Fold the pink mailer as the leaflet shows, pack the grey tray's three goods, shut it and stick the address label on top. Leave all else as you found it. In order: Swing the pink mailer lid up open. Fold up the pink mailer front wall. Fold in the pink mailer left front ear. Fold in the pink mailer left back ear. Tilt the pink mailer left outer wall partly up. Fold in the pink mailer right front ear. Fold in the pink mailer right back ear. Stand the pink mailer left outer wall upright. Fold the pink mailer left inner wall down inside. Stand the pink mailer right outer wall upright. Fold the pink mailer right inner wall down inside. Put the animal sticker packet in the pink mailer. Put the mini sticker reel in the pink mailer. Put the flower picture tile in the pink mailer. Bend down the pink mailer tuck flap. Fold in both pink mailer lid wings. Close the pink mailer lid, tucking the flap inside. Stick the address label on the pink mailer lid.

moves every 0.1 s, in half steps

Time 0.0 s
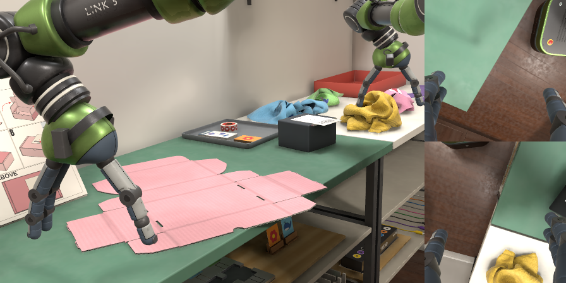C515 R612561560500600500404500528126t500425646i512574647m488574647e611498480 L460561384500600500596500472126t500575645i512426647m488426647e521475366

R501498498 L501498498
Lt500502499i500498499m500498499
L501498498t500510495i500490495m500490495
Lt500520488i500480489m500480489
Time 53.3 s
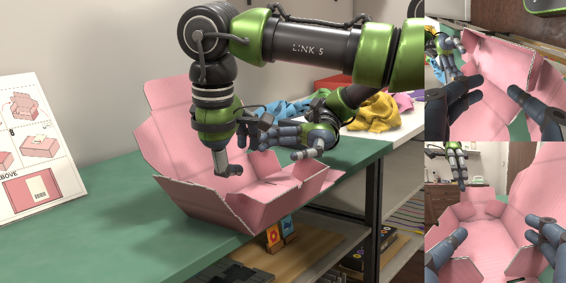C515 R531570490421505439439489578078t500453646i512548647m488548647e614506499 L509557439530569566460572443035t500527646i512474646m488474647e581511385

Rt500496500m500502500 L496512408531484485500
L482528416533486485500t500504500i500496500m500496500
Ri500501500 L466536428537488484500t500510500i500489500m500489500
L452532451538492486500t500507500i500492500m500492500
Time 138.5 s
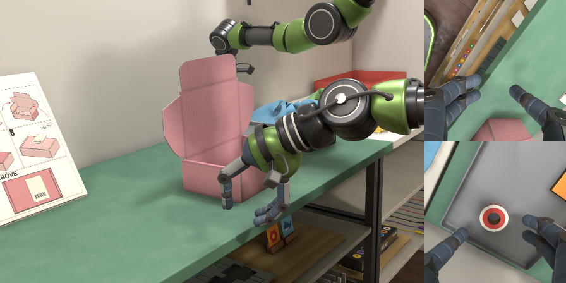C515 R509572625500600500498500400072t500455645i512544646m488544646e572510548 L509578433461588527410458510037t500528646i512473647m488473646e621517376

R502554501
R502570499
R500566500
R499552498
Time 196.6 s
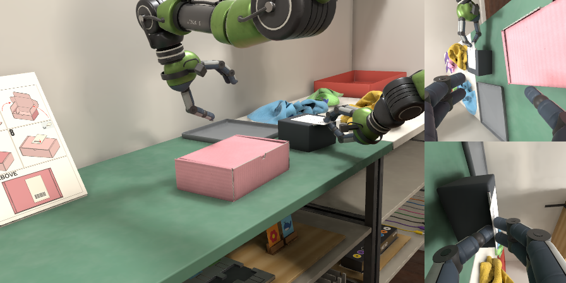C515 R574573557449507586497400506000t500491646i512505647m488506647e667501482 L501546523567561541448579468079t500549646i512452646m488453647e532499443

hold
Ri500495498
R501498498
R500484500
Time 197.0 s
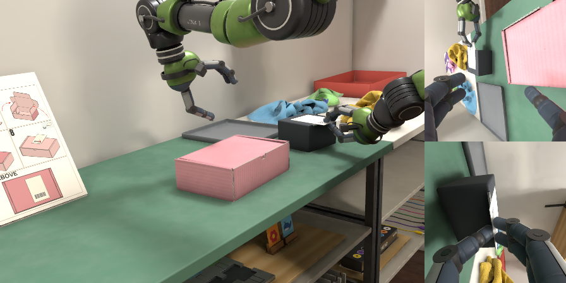C515 R574573557449507586497400506000t500491646i512505647m488505647e667501482 L501546523567561541448579468079t500549646i512452646m488453647e532499443

R500468500
R499448502
R501436502
R500426500
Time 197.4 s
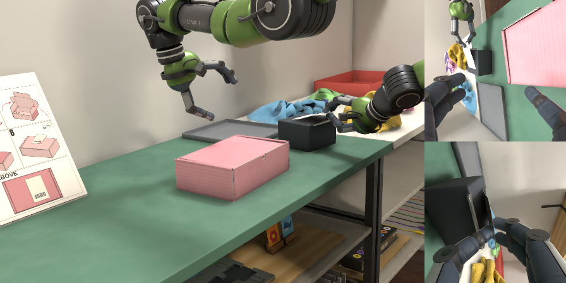C515 R574565557449507586497400507000t500491645i512505647m488505647e669499481 L501547524567561541448579468079t500549646i512452646m488453647e532499443

R497428497
R473446478500496500500
R449470456500492500500
R426486431500488500500
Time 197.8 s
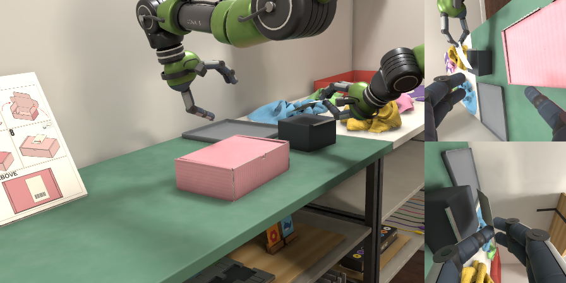C515 R569557553447508584496400507000t500491645i512505647m488505647e673498485 L501546523567561541448579468079t500549646i512452646m488453647e532499443

R415492415499486498500
R413496405499486498500
R411496400499486498500
R409498398499488498500
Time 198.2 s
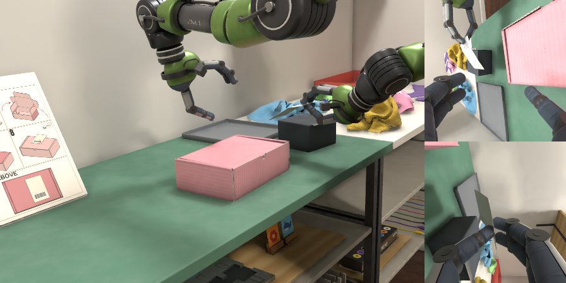C515 R555557539441509580495400507000t500491645i512505647m488505647e668502507 L501547524567562541448579468079t500549646i512452646m488453647e532499443

R407500399499488498500
R405502401499490498500
R403502402498492499500
R404504404498492501500
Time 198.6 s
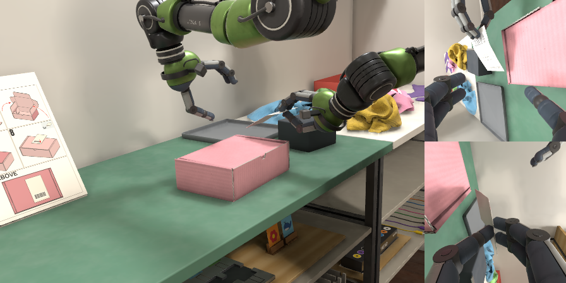C515 R539557523437509577494400507000t500491645i512505647m488505647e652509513 L501546523567561541448579468079t500549646i512452646m488453647e532499443

R402504404498492501500
R402506406499492498500
R408504411499494498500
R433502435
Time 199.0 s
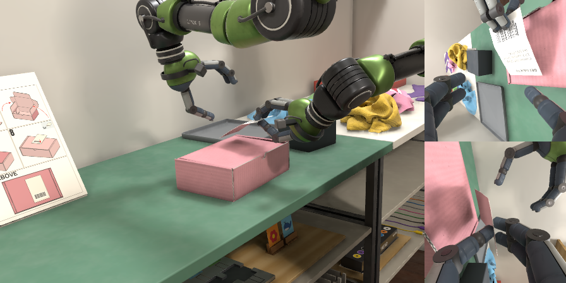C515 R523558509434510574493400507000t500491645i512505647m488505647e635513508 L501546523567561541448579468079t500549646i512452646m488453647e532499443

hold
R488500487
hold
hold
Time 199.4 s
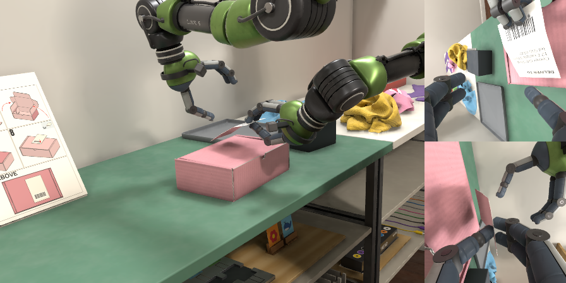C515 R520558506434510574493401507000t500491645i512505647m488505647e630514505 L501546523567561541448579468079t500549646i512452646m488453647e532499443

hold
hold
hold
R502500499
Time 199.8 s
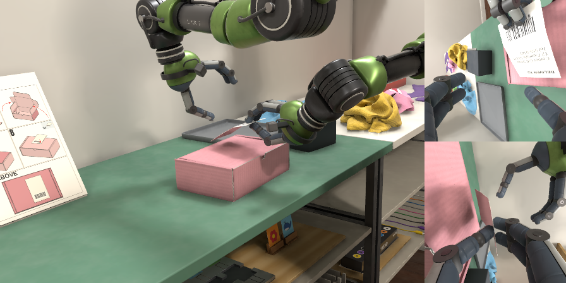C515 R520558506434510574493401507000t500491645i512505647m488505647e630514505 L501547523567561541448579468079t500549646i512452646m488453647e532499443

hold
hold
R502512501498498499500
R502524501497496497500
R502528501491496488500
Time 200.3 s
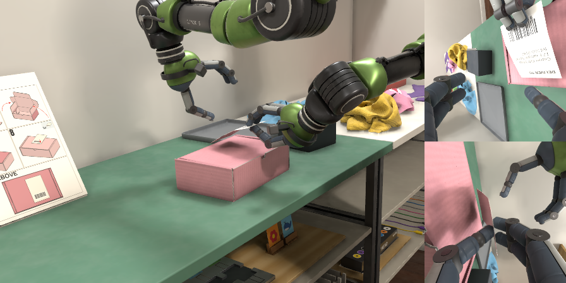C515 R520561506433512573491401508000t500491645i512505647m488505647e630514505 L501546523567561541448579468079t500549646i512452646m488453647e532499443

R502524499484496477500 L506502498
R501518498477498469500 L526522495
R501516498474500465500 L547544491
R503512497474500465500 L555560489500498500500
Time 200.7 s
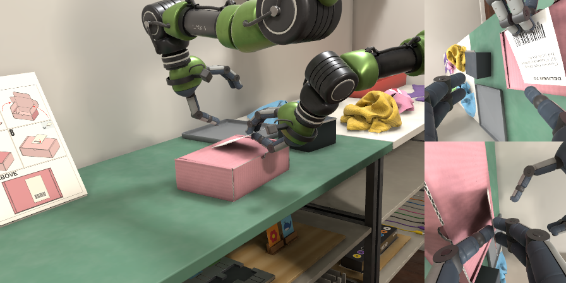C515 R521565506436531570475405520000t500491645i512505647m488505647e630514505 L505551523567561541448579468079t500549646i512452646m488453647e534500442

R503512497474500465500 L547564490
R503512497472500466500 L529564492
R499512498474500465500 L517562493
R499508498481500476500 L507552496
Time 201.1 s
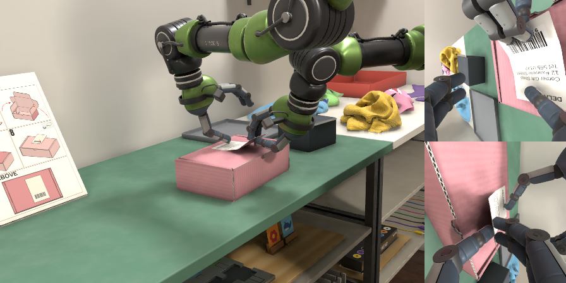C515 R521567506444552564458415533000t500491645i512505647m488505647e627514503 L510561522567561542448579467079t500549646i512452646m488453647e538503439

L503542497
hold
Rt500504499i500497499m500497499 L506520498t500507500
Rt500501500i500499500m500499500 Lt500511500
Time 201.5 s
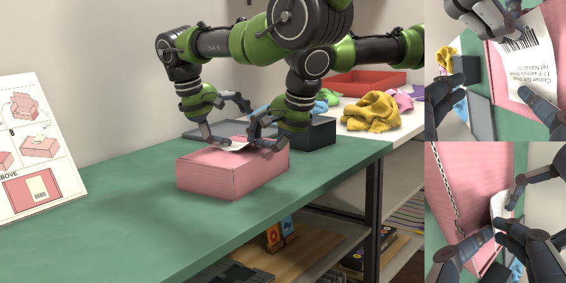C515 R521568505446556562455418535000t500491646i512505647m488505647e626514502 L509564521566562542447578467069t500539645i512452646m488453647e538503439

Rt500499500i500501500m500501500 Lt500514500
Rt500498500i500502500m500502500 Lt500517500
Rt500496500i500503500m500504500 Lt500519500
Rt500495500i500505500m500505500 Lt500521500
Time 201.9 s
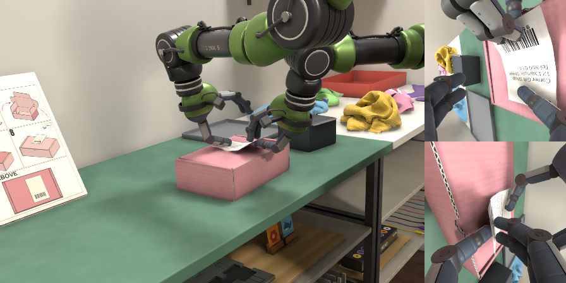C515 R521568505446556562455418535002t500488646i512507647m488508647e626514502 L509564521566562542447578467069t500539645i512452646m488453647e538503439

Rt500490500i500510500m500510500 Lt500523499
Rt500491499i500509499 Lt500525499
Rt500492499 Lt500527499
Rm500502500 Lt500528498
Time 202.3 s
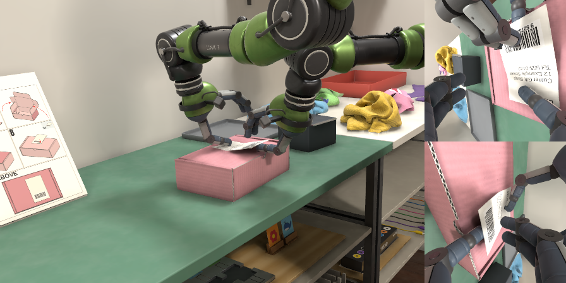C515 R521568506445556562456418535020t500479645i512516646m488516647e625514502 L509564521566562542447578467070t500540645i512452646m488453647e538503440

R504500499499500498500i500501500 Lt500530497
R504500499t500499500 Lt500531497
Lt500532496
Rt500501500 Lt500533496
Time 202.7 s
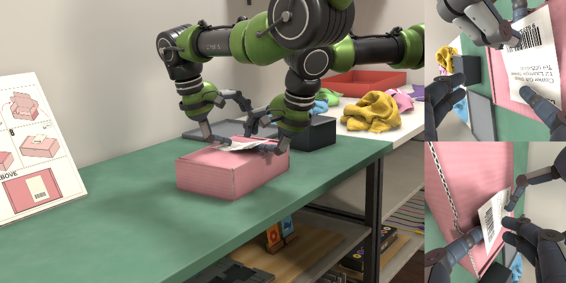C515 R521568506446556562455418535021t500478645i512517646m488516647e625514502 L509563522566562542447578467072t500542645i512452646m488453647e538503440

Lt500534495
Lt500535495
Rt500501500 Lt500536494
Rt500501500
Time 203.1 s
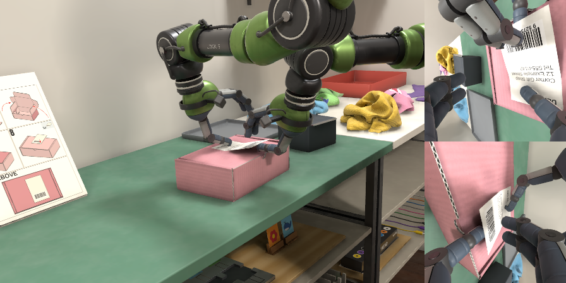C515 R521568505446556562455418535020t500479645i512517646m488516647e625514502 L510563522566562542447578467073t500543646i512452646m488453647e538503440

R501494502494494500500t500501500 Lt500536493
R497486505487486499500t500498500i500503500m500504499 Lt500537493
R494482510481478499500t500492500i500507500m500508499 Lt500538492
R492480510479476499500t500495500i500503500m500503500
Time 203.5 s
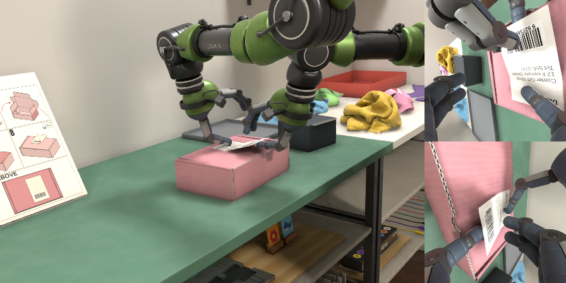C515 R521566506441561554452421537028t500475645i512521646m488521646e628514502 L510563522566562542447578467074t500544645i512452646m488453647e538503440

R490480511481480497500t500488500i500509500m500509500
R490482511483488492500t500493500i500504500m500503500 L503520497
R489482511489494489500t500485499i500511500m500511500
R488484509491498488500t500492499i500505500m500506500
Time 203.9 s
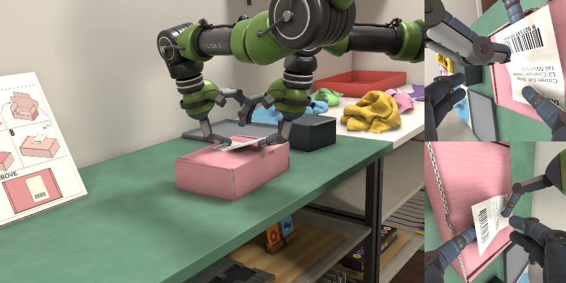C515 R519563507440567544446426540048t500463645i512529647m488528646e628514502 L510563522566562542447578467075t500545645i512452646m488453647e538503440

R495486503493500489500t500492500i500511500m500511500
R507490494t500489500i500516500m500516500
R522492482t500492501i500515500m500515500
R536492472
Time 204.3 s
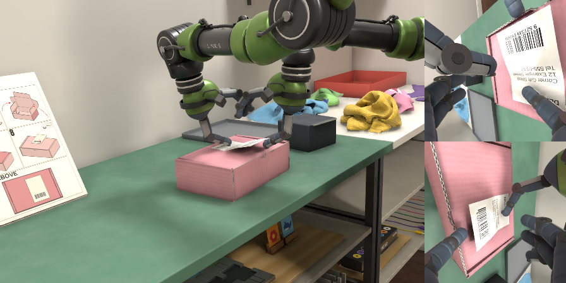C515 R521561506443570542444429542074t500453645i512544647m488544647e627514502 L510563522566562542447578467075t500545645i512452646m488453647e538503440

R533492475t500499500
R521496484
hold
hold
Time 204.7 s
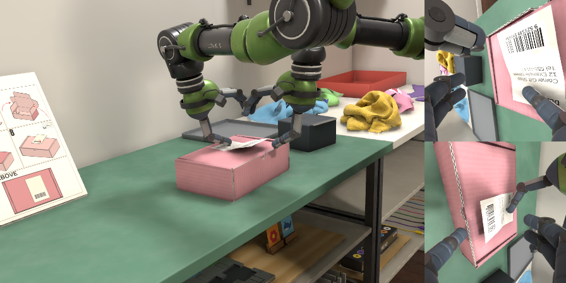C515 R525560503443570542444429542076t500453645i512546647m488546646e630514503 L510563522566562542447578468076t500545645i512452646m488453647e538503440

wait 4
R496502501
hold
hold
hold
R512482493t500505500i500495500m500495500
R528468488t500504500i500497500m500497500 L503518495
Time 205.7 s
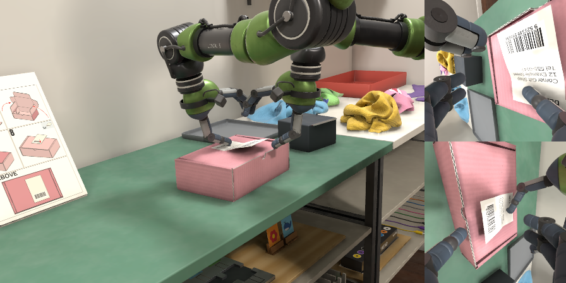C515 R525560503443570542444429542075t500453645i512545647m488546646e631514503 L510563522566562542447578468076t500545645i512452646m488453647e538503440

R540464510i500497500m500497500 L503496495
R545472544t500503500i500498500m500498500 L505476495
R549480574t500505500i500496500m500496500 L512474484
R552482585t500502500i500499500m500498500 L524484475
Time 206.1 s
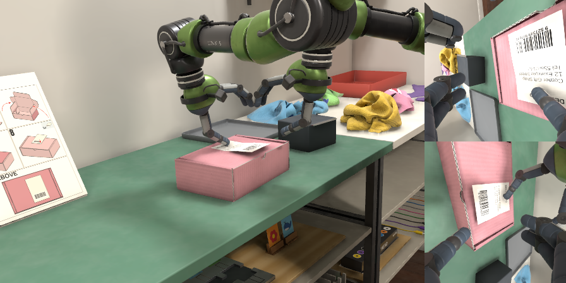C515 R531555508443571542443429542066t500458645i512542647m488542646e638513503 L511559522566562542447579467092t500562644i512452646m488453647e539503439

R554482587t500499500 L536498465t500517495
R556482586 L542508464t500509497
R557482588 L535530470t500503499
R557482588 L524548481t500498501
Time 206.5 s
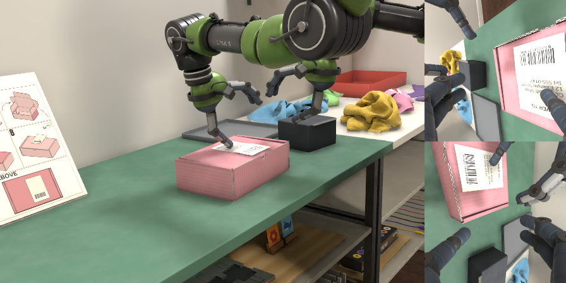C515 R540552522443571541443429543066t500458645i512541647m488541647e647511499 L515559518565563542446578468098t500568642i512452646m488453647e543507434

R555484591 L517550487t500496502
R552486585 L516540491t500497502
R538490564 L517510495t500502501
L518484497t500506501
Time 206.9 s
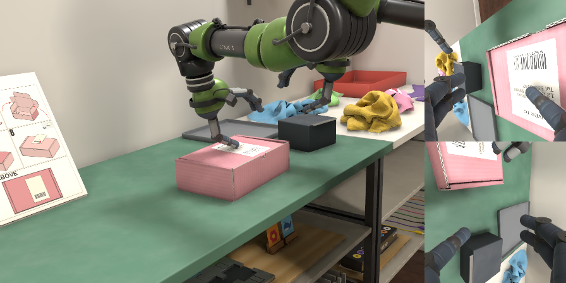C515 R548550536443571542443429543066t500458645i512541647m488541646e650509491 L515562516565564542445577467080t500550645i512452646m488453647e544507433

L528478488
L535482476t500505500
L545490465t500497500
L544500463t500493500
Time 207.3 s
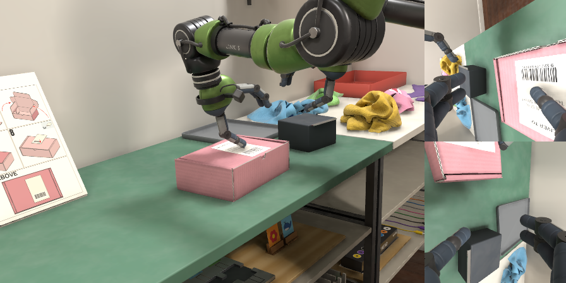C515 R549550538443571542443429543066t500458645i512541647m488541647e651509490 L520559514566562542448578467086t500556646i512452646m488453647e547509430

L534522472
L519540485t500496500
R500500500 L509540494t500498500
hold
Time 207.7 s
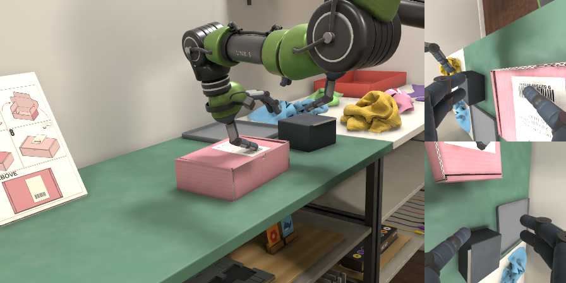C515 R549550537443571542444429542066t500458645i512541647m488541646e651509490 L524563511567562542448579467075t500545646i512452646m488453647e550510426

hold
Lt500508500
Lt500511500
L506508500t500513500
Lt500514500
Lt500516500
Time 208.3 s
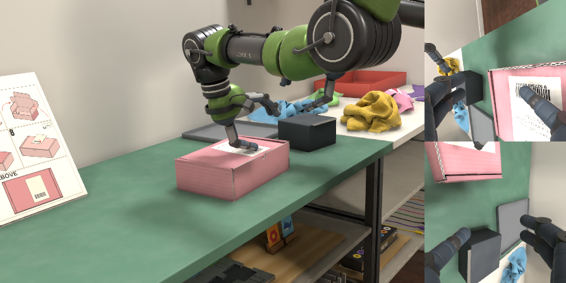C515 R549550537443571542444429542066t500458645i512541647m488541646e650509490 L524564510566562542447578467072t500542645i512452646m488453647e550510426

Lt500517500
Lt500518499
R502498499 Lt500520499
Lt500521499
Lt500522499
Lt500523498
Lt500523498
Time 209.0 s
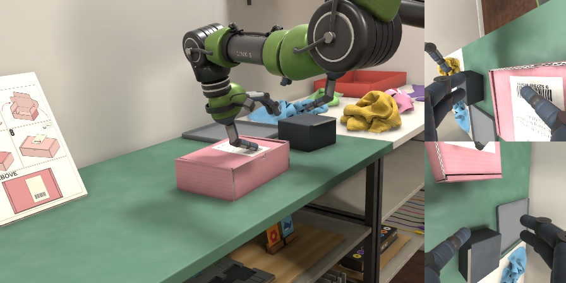C515 R550549537443571542444429542066t500458645i512541647m488541647e651509490 L524564511566562542447578467074t500544646i512452646m488453647e550510426

Lt500524497
Lt500525497
L504496499t500526497
L504466499t500527497
L487450491t500503500i500505500m500505500
L461452477
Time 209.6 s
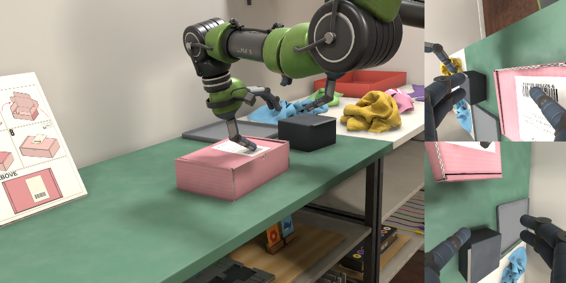C515 R550549538443571542444429542066t500458645i512541647m488541646e651509490 L524560511567562542448579467088t500558645i512453646m488453647e551510426

L432460462t500488500i500505500
L407472448t500499500i500501500m500501500
L393476440t500494500i500507500m500507500
L384480438t500496500i500502500m500502500
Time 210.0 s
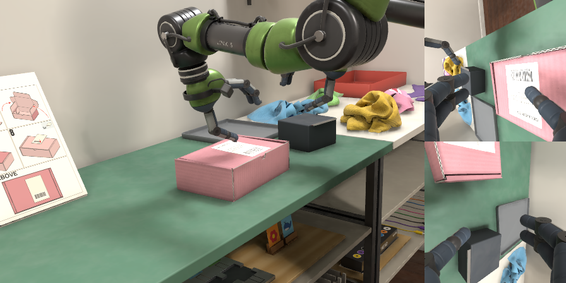C515 R549549538443571542444429542066t500458645i512541647m488541646e651509490 L511554504567561542448579467073t500549646i512458647m488458647e545509426

R502500499 L382480436t500495500
L382480436t500496500i500501500m500502500
L382480436t500498500i500499500m500499500
L382480436
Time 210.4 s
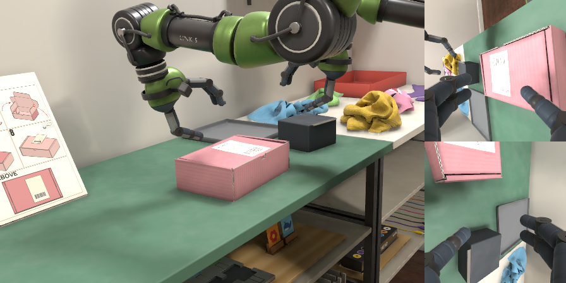C515 R549549538443571542443429542066t500458645i512541647m488541646e651509490 L492551494567561542448579467065t500543646i512460647m488460647e535506427

L403482445
L439488465
hold
hold
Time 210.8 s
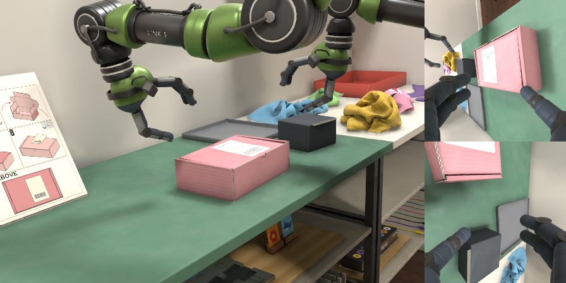C515 R549549538443571542443429542066t500458645i512541647m488541646e651509490 L479549487567561542448579467066t500543646i512459646m488459647e527502428

hold
hold
hold
hold
L500500500
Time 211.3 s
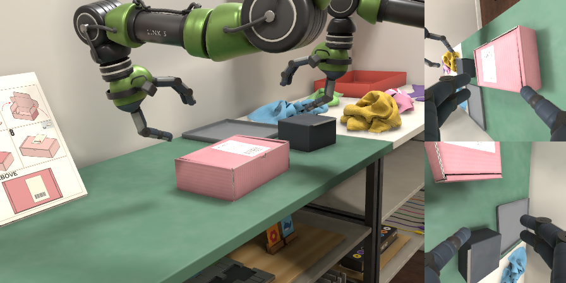C515 R549549538443571542443429542066t500458645i512541647m488541646e651509490 L479549487567561542448579467066t500543646i512459646m488459647e527502428

L500500500
hold
hold
L530496533t500504500i500495500m500495500
L557492567t500506500i500493500m500493500
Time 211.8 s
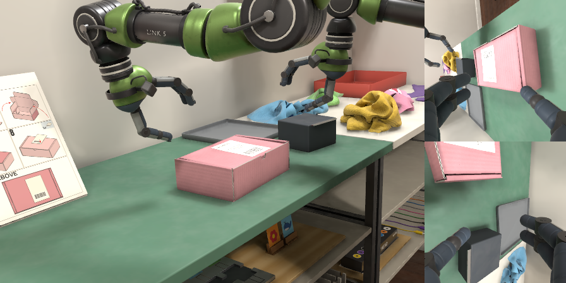C515 R549549538443571542443429542066t500458645i512541647m488541646e651509490 L479549488567561542448579467068t500544646i512458647m488458647e527502428

L579494595
L586500603
L584508604
L581514602
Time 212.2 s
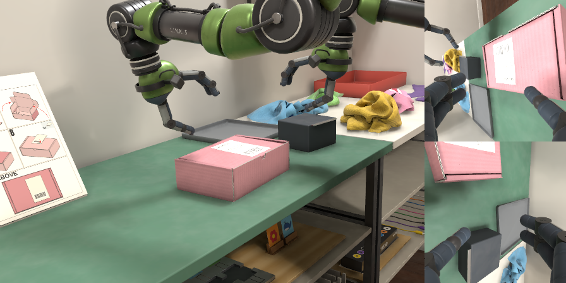C515 R550549538443571542444429542066t500458645i512541647m488541647e651509490 L492549504567562542448579467078t500549646i512453646m488453647e532503433

L575520594
L568524585
L558528569
L548534557
